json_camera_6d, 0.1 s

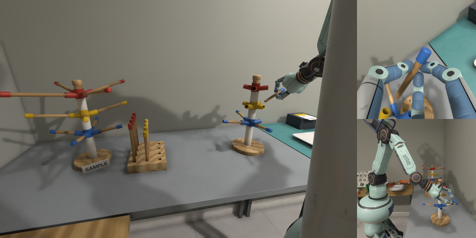R 482 -125 768, -1 24 97, 51 84 -20, 11, tips 0 -14 147, 9 9 148, -10 10 147. Base. Camera 401, -2 -95 -33
{"arm": {"position": [0.482, -0.125, 0.768], "rotation": [0.860, -0.493, 0.131, 0.510, 0.837, -0.200], "gripper": 0.011, "thumb": [0.000, -0.014, 0.147], "index": [0.009, 0.009, 0.148], "middle": [-0.010, 0.010, 0.147]}, "base": [0.000, 0.000, 0.000]}

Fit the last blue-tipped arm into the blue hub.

{"arm": {"position": [0.497, -0.062, 0.762], "rotation": [0.935, -0.330, 0.129, 0.354, 0.886, -0.300], "gripper": 0.000, "thumb": [0.000, -0.005, 0.143], "index": [0.009, 0.003, 0.146], "middle": [-0.010, 0.007, 0.147]}, "base": [0.000, 0.000, 0.000]}
